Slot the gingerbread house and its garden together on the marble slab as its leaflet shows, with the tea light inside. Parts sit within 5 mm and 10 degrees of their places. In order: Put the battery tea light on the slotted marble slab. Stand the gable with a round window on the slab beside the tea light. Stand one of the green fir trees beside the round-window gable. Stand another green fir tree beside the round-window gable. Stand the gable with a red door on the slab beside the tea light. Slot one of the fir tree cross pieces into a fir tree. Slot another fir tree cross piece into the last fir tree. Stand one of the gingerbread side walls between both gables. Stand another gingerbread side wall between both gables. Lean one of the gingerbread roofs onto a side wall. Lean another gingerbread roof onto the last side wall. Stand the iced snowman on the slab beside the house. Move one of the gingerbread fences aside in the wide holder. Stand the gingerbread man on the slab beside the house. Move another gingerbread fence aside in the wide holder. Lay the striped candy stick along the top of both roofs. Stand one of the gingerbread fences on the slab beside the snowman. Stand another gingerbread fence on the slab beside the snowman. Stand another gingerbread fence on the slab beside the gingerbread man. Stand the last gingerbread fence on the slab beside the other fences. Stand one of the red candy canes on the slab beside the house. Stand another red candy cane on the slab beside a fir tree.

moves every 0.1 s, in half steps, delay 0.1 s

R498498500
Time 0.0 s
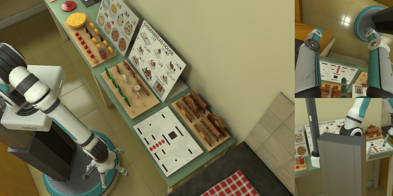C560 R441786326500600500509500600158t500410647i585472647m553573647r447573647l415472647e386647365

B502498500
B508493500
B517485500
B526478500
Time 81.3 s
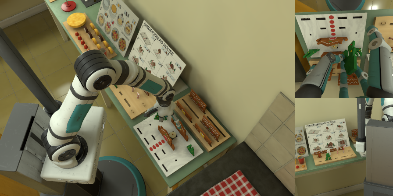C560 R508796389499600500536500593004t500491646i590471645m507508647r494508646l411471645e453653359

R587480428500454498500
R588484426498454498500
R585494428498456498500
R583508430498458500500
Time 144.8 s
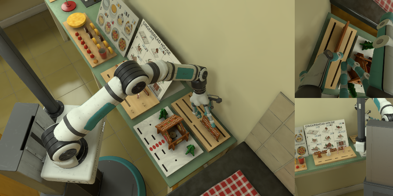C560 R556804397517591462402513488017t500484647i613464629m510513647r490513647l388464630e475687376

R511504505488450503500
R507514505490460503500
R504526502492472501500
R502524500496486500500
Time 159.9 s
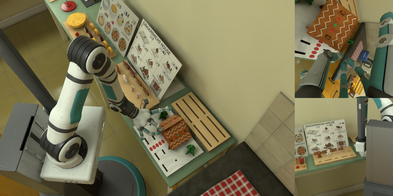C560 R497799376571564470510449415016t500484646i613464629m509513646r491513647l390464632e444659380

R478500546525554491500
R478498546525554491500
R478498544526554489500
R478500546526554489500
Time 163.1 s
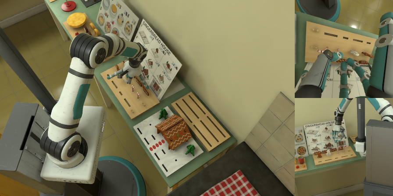C560 R458801456471595507519499598016t500484646i613464629m509513646r491513647l390464632e441666390

R477498541510556513500
R477500541510556513500
R477512541510556515500
R475526539512554518500
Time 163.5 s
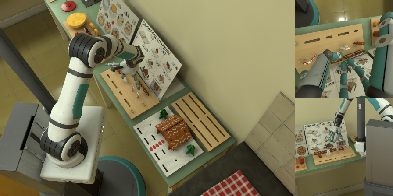C560 R453801466469591527559496581016t500484646i613464629m509513646r491513647l390464632e441666390

R477546536510548515500
R482562528508538513500
R488562517505526509500
R493552507503514504500
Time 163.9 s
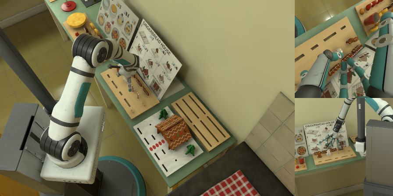C560 R449812474471586542582500557016t500484646i613464629m509513646r491513647l390464632e441672395

R496534501
R498518498502500500500
R498508498
hold
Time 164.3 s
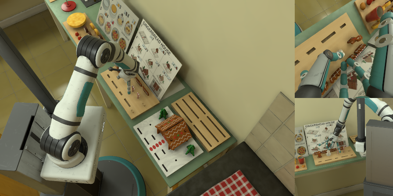C560 R449818474471585544584500554016t500484646i613464629m509513646r491513647l390464632e442678399

R498500498
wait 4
R498504498
R498512498
R498518498500500502500
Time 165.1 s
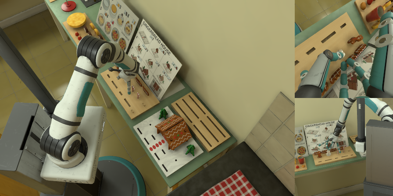C560 R449819474471585544584500554016t500484646i613464629m509513646r491513647l390464632e443678400

R498520498t500501500r501499500l497499497
R498516498t500502499m499499499r502498499
R498510498t500506497i496501504m497496498r503496497l500500499
Rt500502500i500499500m499499500r502498500l497499497
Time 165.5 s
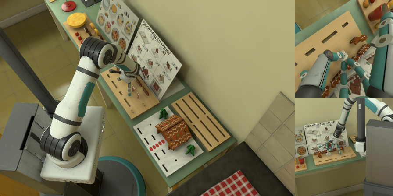C560 R449824474470585544584501554014t500485646i613464629m509512646r491512646l390464632e444682401

Rt500502501i501500499m498498501r502498501
Rt500501502
Rt500503501m498497501r503496501
Rt500505500m497496500r503496500
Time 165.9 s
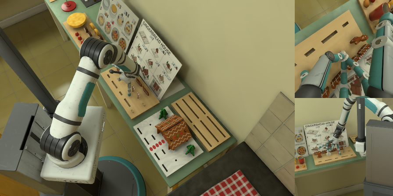C560 R449824474471585544584501554009t500488646i611464631m508510647r493510647l390464632e444682401

Rt500500499m496495500r501498500
Rt500504498m497497498r503496497l498499498
R498500498t500508495i500499499m495494495r505493495l500500499
Rt500513493i497501502m493492493r508490493l503501503
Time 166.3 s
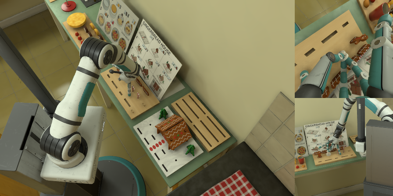C560 R449824474471585544584501554006t500488647i610465632m507508648r493508648l389464631e444682401

R498498498t500513492i495501504m493491492r508490492l506502505
R498490498i495502504m493491493l506502505
R498478498i497501502l505502504
R500458496t500512493i498501501l505502503
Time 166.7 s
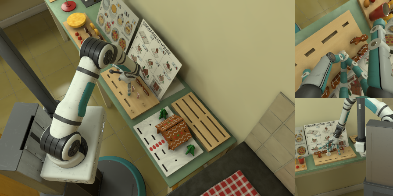C560 R449824474471585544584501554004t500490646i602467638m506508647r494507647l395466636e444682401

R503442490
R509426473i502499499l503501502
R520418452m493492494l506502504
R533416428
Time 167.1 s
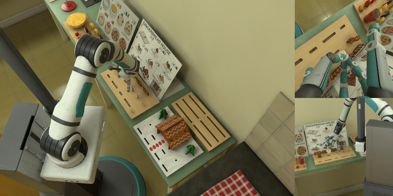C560 R450812472471585544584501554004t500490646i597469642m506508647r494507647l400468640e442673396

R542422408502500500500
R547440397
R548462391500500498500
R550484391
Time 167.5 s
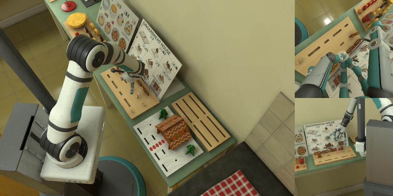C560 R458796454471584546584500554004t500490646i600467640m506508647r494507647l406470643e443658380

R548500391
R548508391
R550510389500500498500
R550510389
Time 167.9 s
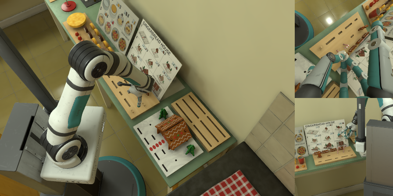C560 R469795432472584546584499554004t500490646i600467640m506508647r494507647l406470643e448654368

R548510389
R548510391
R548510391498500498500
R548510391
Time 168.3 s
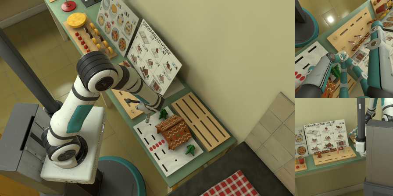C560 R480797409473584546584498554004t500490646i600467640m506508647r494507647l406470643e456654357

R548508391
R550508391500500498500
R550512389
R548520389
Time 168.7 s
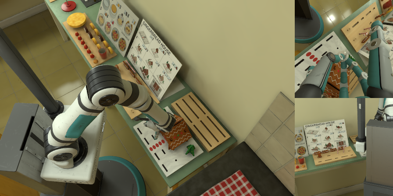C560 R491799386474584547584497554004t500490646i600467640m506508647r494507647l406470643e462655345

R547532393
R542552406
R534570424498500498500
R520570448
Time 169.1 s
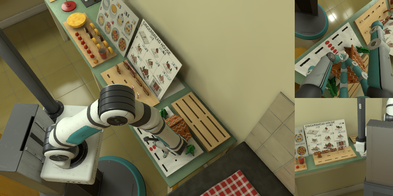C560 R501806364474584547584496554004t500490646i600467640m506508647r494507647l406470643e471662333

R512556471
R504536486
R499520496
R498510498
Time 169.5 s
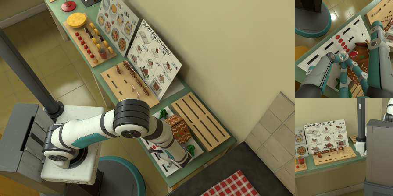C560 R504818357474585547584496554004t500490646i600467640m506508647r494507647l406470643e479672329

hold
hold
hold
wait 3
R496502500500498500500
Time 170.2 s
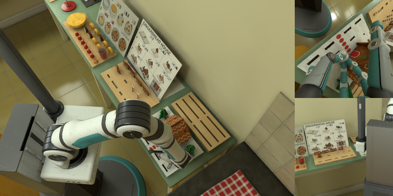C560 R504820357474585546584496554004t500490646i600467640m506508647r494507647l406470643e480673329

R496506501500496500500
R498508502i499500500m492493494
R498506500
R498506498i498501501
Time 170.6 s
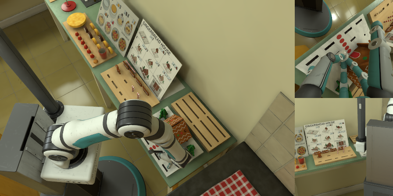C560 R504821357474585546583496555004t500490646i599468640m506508647r494508647l406470643e481674329

R498506498i496502503
R498506498i495502503
R498506498
R498506498i499500500r508489493
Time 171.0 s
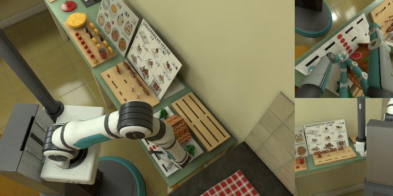C560 R504823357474585546583496555004t500490646i595469643m506508647r494508647l406470643e482675329

R498506500i499500500
Ri498501501
R496500498
R496500498i497501501
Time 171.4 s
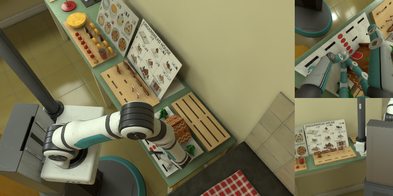C560 R504824357474585546583496555004t500490646i593470644m506508647r494507647l406470643e483676329

hold
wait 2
Rt500506496m496496497r504494496
Rt500501500m500499500r500499500
Rt500499500m500501500r500501500
